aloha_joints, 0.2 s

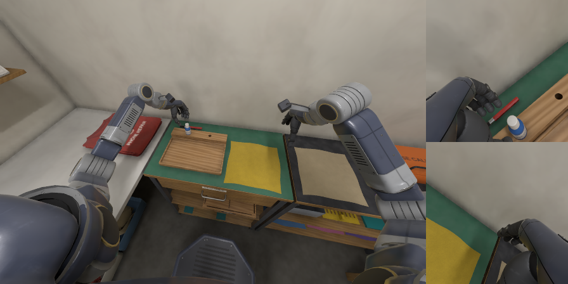R joints 43 70 -59 104 47 -97 41, 527 -194 220, 0 0 -100, 100 0 0, 96, tips 15 -12 123, 21 106 124, 4 106 125, -13 107 122, -28 104 102. L joints 47 62 -54 70 67 -72 -2, 619 263 132, -6 -26 -96, -97 25 -1, 46, tips 15 -16 124, 21 -77 126, 4 -77 125, -12 -78 122, -28 -80 110. Torso joints 551. Base. Camera 110 15 608, 63 12 -77, 18 -98 0
[0.814, 1.080, -0.951, 1.222, 1.168, -1.262, -0.035, 0.48, 0.015, -0.016, 0.124, 0.021, -0.077, 0.126, 0.004, -0.077, 0.125, -0.012, -0.078, 0.122, -0.028, -0.080, 0.110, 0.755, 1.215, -1.026, 1.824, 0.818, -1.701, 0.708, 1.00, 0.015, -0.012, 0.123, 0.021, 0.106, 0.124, 0.004, 0.106, 0.125, -0.013, 0.107, 0.122, -0.028, 0.104, 0.102, 0.551, 0.000, 0.000, 0.000]

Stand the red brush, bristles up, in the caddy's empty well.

[0.810, 1.092, -0.943, 1.218, 1.175, -1.273, -0.033, 0.48, 0.015, -0.015, 0.124, 0.021, -0.077, 0.126, 0.004, -0.077, 0.125, -0.012, -0.077, 0.122, -0.028, -0.080, 0.110, 0.755, 1.215, -1.027, 1.824, 0.817, -1.701, 0.708, 1.00, 0.015, -0.012, 0.123, 0.021, 0.106, 0.124, 0.004, 0.106, 0.125, -0.013, 0.107, 0.122, -0.028, 0.104, 0.102, 0.551, 0.000, 0.000, 0.000]
